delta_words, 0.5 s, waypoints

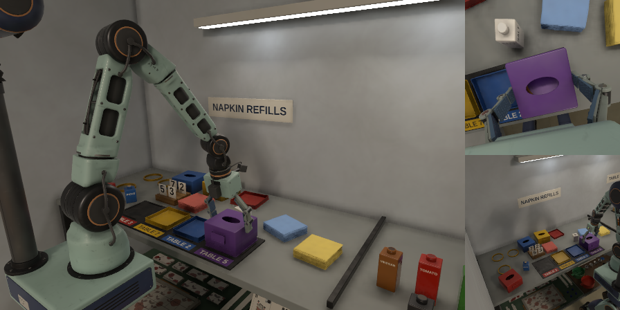R -22 487 944, 13 98 16, 80 0 -60, 124. Base. Camera 562, -1 27 96, 100 3 0

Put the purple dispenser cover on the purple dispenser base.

R down 14 near 1 ccw 1 close 4 B500500500
